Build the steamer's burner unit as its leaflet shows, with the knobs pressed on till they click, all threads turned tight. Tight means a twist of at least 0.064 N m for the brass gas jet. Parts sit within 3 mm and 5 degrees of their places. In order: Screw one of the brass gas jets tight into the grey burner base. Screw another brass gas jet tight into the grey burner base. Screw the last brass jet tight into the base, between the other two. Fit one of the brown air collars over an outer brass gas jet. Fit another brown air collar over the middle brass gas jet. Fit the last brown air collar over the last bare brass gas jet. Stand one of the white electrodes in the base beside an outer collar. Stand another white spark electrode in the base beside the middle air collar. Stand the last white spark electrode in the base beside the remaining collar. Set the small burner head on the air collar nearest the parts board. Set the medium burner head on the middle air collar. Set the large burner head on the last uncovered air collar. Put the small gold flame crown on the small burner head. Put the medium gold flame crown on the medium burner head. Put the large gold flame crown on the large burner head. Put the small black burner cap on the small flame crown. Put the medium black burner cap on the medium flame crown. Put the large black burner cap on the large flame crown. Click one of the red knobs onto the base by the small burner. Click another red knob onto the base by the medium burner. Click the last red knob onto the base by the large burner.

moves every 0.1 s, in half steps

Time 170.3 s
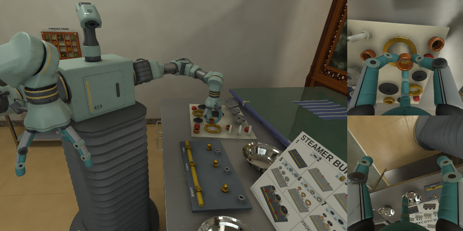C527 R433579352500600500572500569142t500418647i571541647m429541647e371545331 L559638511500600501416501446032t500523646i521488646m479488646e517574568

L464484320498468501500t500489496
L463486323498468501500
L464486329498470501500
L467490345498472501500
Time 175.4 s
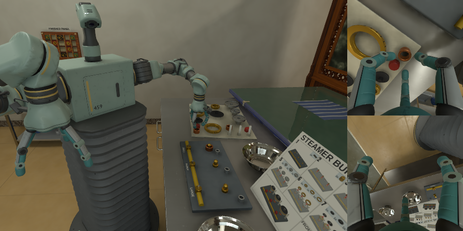C527 R433579352500600500572500569142t500418647i571541647m429541647e371545331 L538641507500600500453500412048t500532647i528484647m473484646e510576572

L499558503e514488493
L499552503e517486490
L498536501e514486493
Le509492496
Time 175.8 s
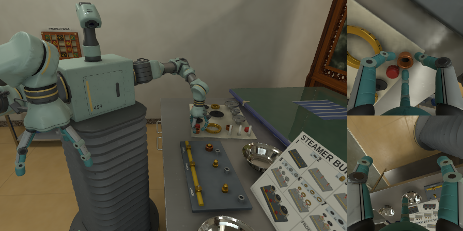C527 R433579353500600500572500569142t500418647i571541647m429541647e371545331 L538649508500600500453500412048t500532647i528484647m473484646e512574571

hold
hold
hold
hold
Lt500494500i495503500m504502501
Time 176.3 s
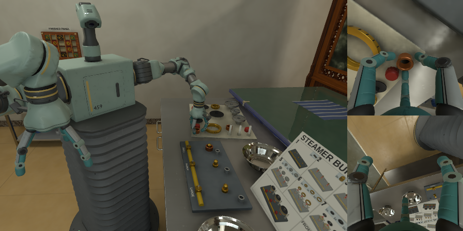C527 R433579353500600500572500569142t500418647i571541647m429541647e371545331 L538650508500600500453500412048t500532647i528484647m473484646e513574571

hold
Lt500494500i495503500m504502500
Lt500495500i495503500m505503500
Lt500497499i497502499m504502499
